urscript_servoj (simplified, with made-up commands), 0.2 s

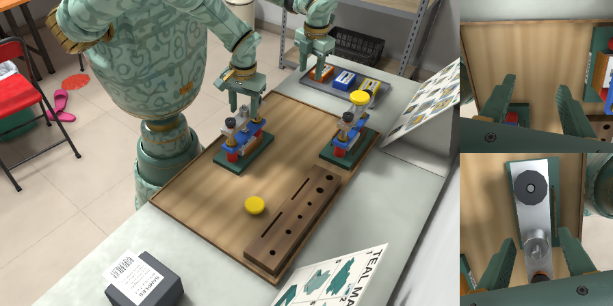R joints 133 -3 -137 109 138 -47 172, 386 -19 167, 0 0 -100, -99 -14 0, 52. L joints 63 41 -49 108 131 -149 -168, 457 224 190, 0 0 -100, 97 -24 0, 50. Torso joints 356. Base. Camera 870 -676 822, -45 54 -71, 79 61 -4
right: servoj([2.3205, -0.0437, -2.3939, 1.8950, 2.4042, -0.8140, 2.9933])
right: rq_move(135)
left: servoj([1.0998, 0.7070, -0.8616, 1.8910, 2.2899, -2.5974, -2.9408])
left: rq_move(139)
set_torso([0.356])
set_base([0.000, 0.000, 0.0000])

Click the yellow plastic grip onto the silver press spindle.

right: servoj([2.3292, -0.0193, -2.3692, 1.8982, 2.4133, -0.8535, 2.9466])
set_base([0.000, 0.000, 0.0001])
